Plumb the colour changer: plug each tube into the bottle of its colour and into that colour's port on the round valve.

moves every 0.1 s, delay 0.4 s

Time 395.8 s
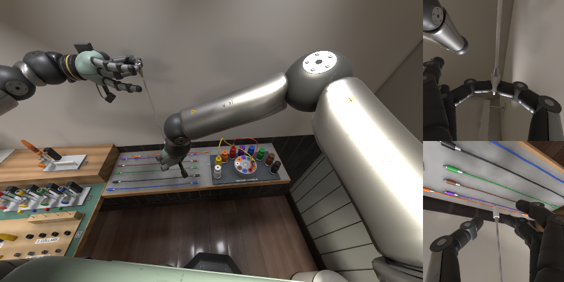C546 R457625345471586543417500444030t500475645i523541646m500523647r477541647e544527311 L452535352600500507493500600004t500513628i523422645m500492630r477422645e358549265

R499502503
R500501501
hold
hold
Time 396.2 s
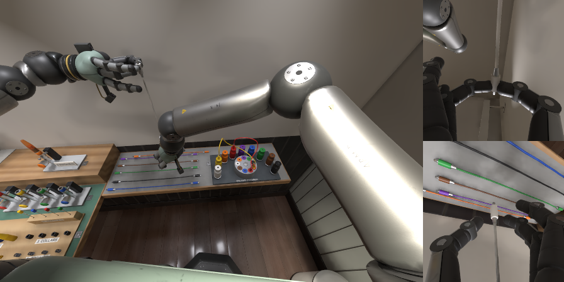C546 R453629350473588539417500444030t500475645i523541646m500523647r477541647e539531311 L452535352600500507493500600004t500513628i523422645m500492630r477422645e358549265

hold
R501498497501500501500
R501498496501500502500
R501498497501500502500
hold
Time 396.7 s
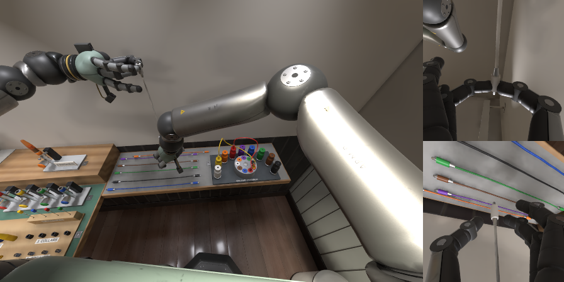C546 R452630351473588539417500444030t500475645i523541646m500523647r477541647e537532311 L452535352600500507493500600004t500513628i523422645m500492630r477422645e358549265

hold
hold
Rt500515500i500508500m500490500
hold
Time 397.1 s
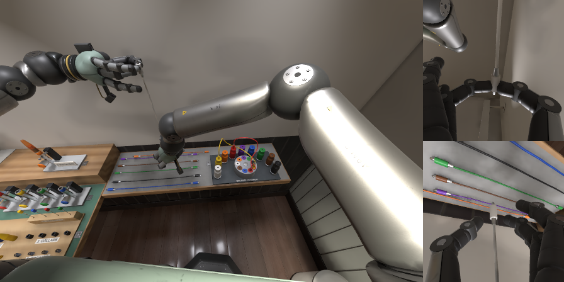C546 R452629350472587540417499444030t500475645i523541646m500523647r477541647e539532311 L452535352600500507493500600004t500513628i523422645m500492630r477422645e358549265

Ri500507500m500489500
Rm500489498
hold
Rt500503500m500492498
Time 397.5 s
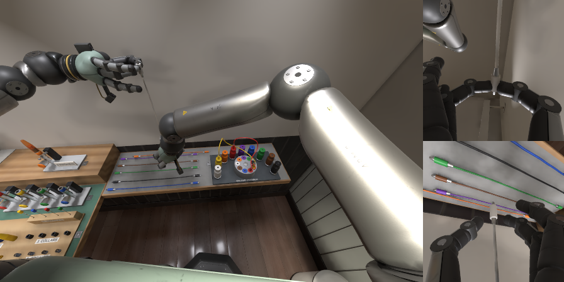C546 R452629350472587540417499444029t500475645i523541646m500523647r477541647e539532311 L452535352600500507493500600004t500513628i523422645m500492630r477422645e358549265

Rt500505499m500490497
Rt500507498m500487496
Rt500508497m500485494
Rt500510495m500484492
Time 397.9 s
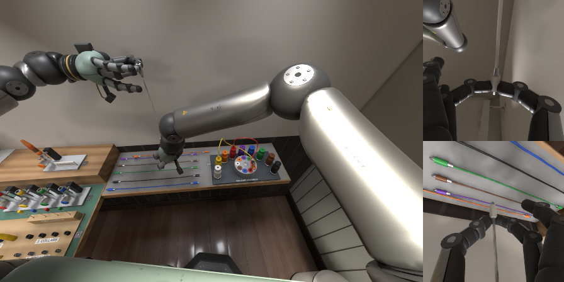C546 R452629350472587540417499444004t500488646i523549646m500510647r477541647e539532311 L452535352600500507493500600004t500513628i523422645m500492630r477422645e358549265

Rt500511494
Lt500485492m500526477
Rt500489500m500509500
Rt500485499m500508499
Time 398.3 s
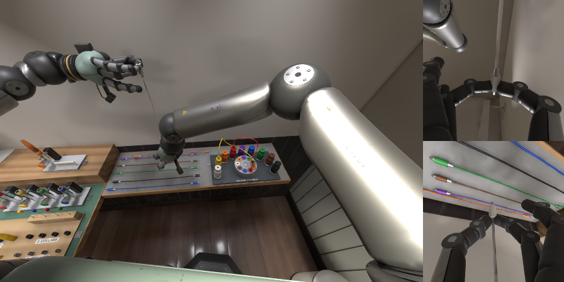C546 R452629350472587540417499444002t500488646i523549646m500508647r477541647e539532311 L452535352600500507493500600004t500513628i523422645m500492630r477422645e358549265

Rm500508499
Rt500488500m500510500
Rt500497500m500506501
Rt500502500
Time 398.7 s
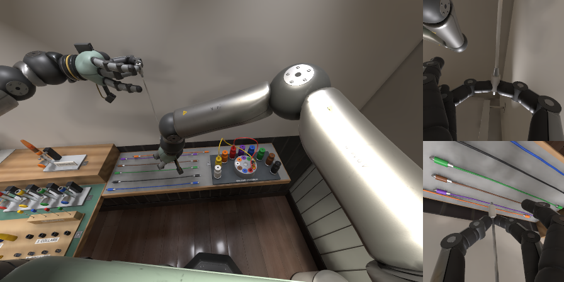C546 R452629350472587540417499444001t500489645i523549646m500508647r477541647e539532311 L452535352600500507493500600004t500513628i523422645m500492630r477422645e358549265

Rt500504501
Rt500504500
Rm500499500
hold
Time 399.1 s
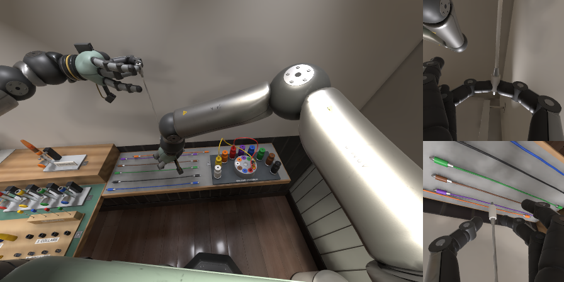C546 R452629350472587540417499444027t500474645i523549646m500519646r477541647e539532311 L452535352600500507493500600004t500513628i523422645m500492630r477422645e358549265

Rt500501500
hold
hold
hold
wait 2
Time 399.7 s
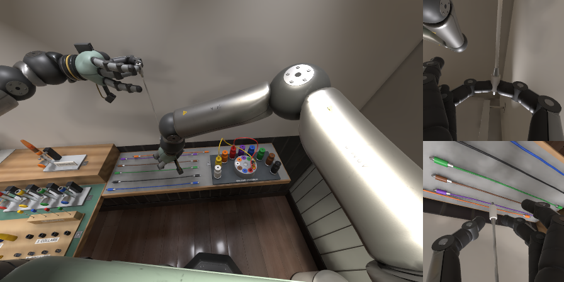C546 R452629350472587540417499444023t500479645i523549646m500519646r477541647e539532311 L452535352600500507493500600004t500513628i523422645m500492630r477422645e358549265

hold
hold
R501499500
R500500500500501500500
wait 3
Rt500509500m500491500
Rt500512500m500490500
Rm500489499
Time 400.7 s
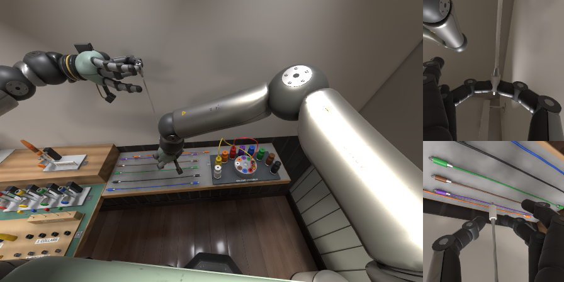C546 R452630350472587541417499444023t500479645i523549646m500519646r477541647e538532311 L452535352600500507493500600004t500513628i523422645m500492630r477422645e358549265

Rm500493499
Rt500505500m500493498
Rt500506499m500489497
Rt500508498m500486495
Rt500510497m500485494
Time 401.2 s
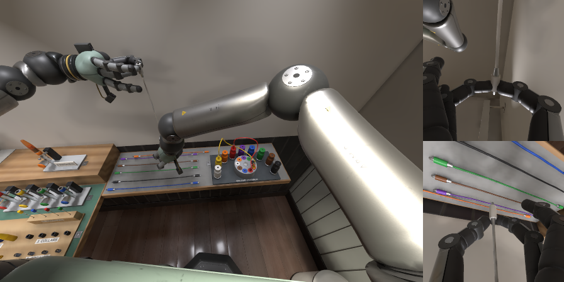C546 R452630350472587541417499444008t500486645i523549646m500512647r477541647e538532311 L452535352600500507493500600004t500513628i523422645m500492630r477422645e358549265

Rt500511495m500484492
Rt500512494m500484492
hold
hold
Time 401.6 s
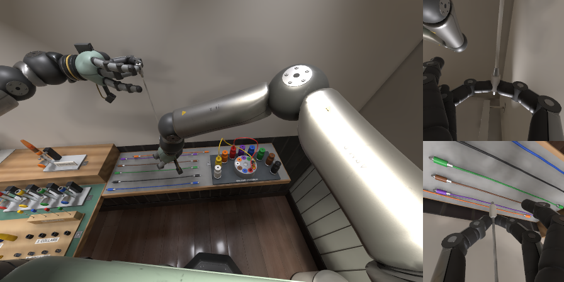C546 R452629350472587541417499444003t500488646i523549646m500509647r477541647e538532311 L452535352600500507493500600004t500513628i523422645m500492630r477422645e358549265

hold
R501499499t500498500m500502500
Rt500485499m500508499
Rt500488497
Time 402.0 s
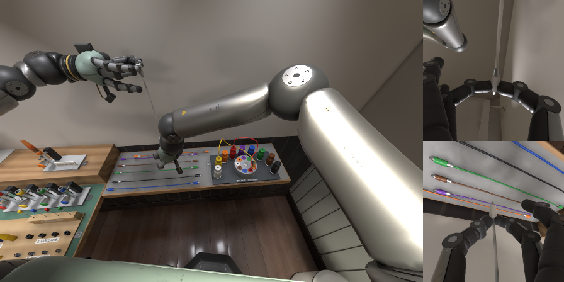C546 R452629350472587541417499444001t500490645i523549646m500509647r477541647e538532311 L452535352600500507493500600004t500513628i523422645m500492630r477422645e358549265

Rt500488497m500508499
Rt500494500m500507500
Rt500499502m500504501
hold
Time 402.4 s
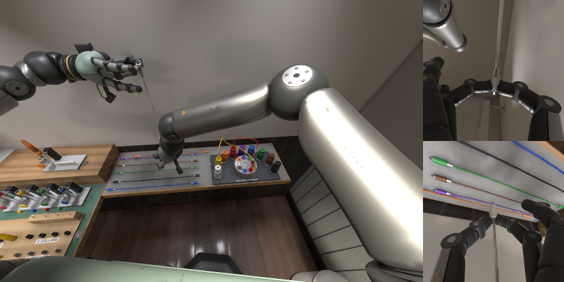C546 R452629350472587541417499444007t500487645i523549646m500511647r477541647e538532311 L452535352600500507493500600004t500513628i523422645m500492630r477422645e358549265

Rt500502501
Rt500502500
hold
hold
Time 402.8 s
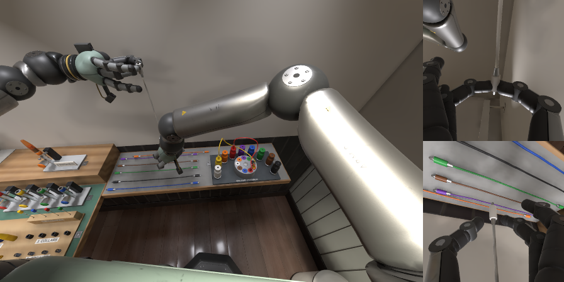C546 R452630350472587541417499444025t500476643i523549646m500519646r477541647e538532311 L452535352600500507493500600004t500513628i523422645m500492630r477422645e358549265

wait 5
R501499500500499500500
R500499500
hold
hold
hold
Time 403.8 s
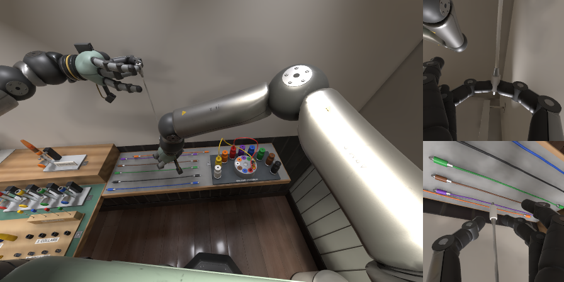C546 R452629350472587541417499444024t500478645i523549646m500520647r477541647e538532311 L452535352600500507493500600004t500513628i523422645m500492630r477422645e358549265

Rt500512500m500490499
hold
Rm500489499
Rm500492499
Rt500504500m500493499
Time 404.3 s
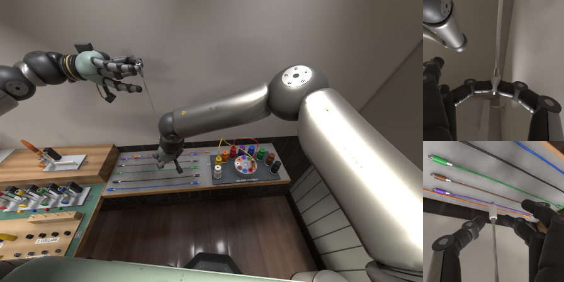C546 R451630351472587540417499444024t500479645i523549646m500520647r477541647e538532311 L452535352600500507493500600004t500513628i523422645m500492630r477422645e358549265

Rt500505499m500489497
Rt500508498m500487496
Rt500509497m500486495
Rt500511496m500485493
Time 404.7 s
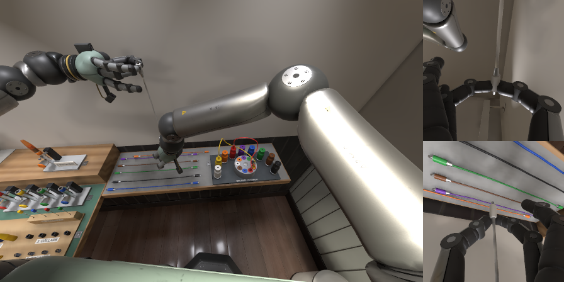C546 R451629351472587540417499444005t500488645i523549646m500510647r477541647e538532311 L452535352600500507493500600004t500513628i523422645m500492630r477422645e358549265

Rt500512494m500484492
hold
hold
hold
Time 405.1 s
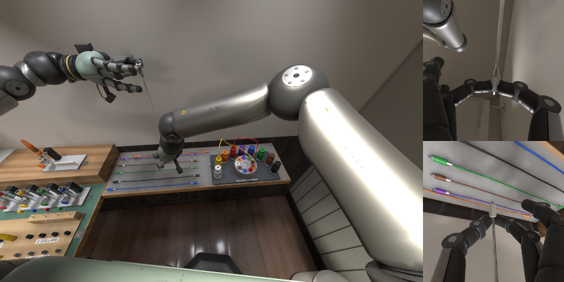C546 R451629351472587540417499444002t500489646i523549646m500509647r477541647e538532311 L452535352600500507493500600004t500513628i523422645m500492630r477422645e358549265

hold
hold
hold
hold
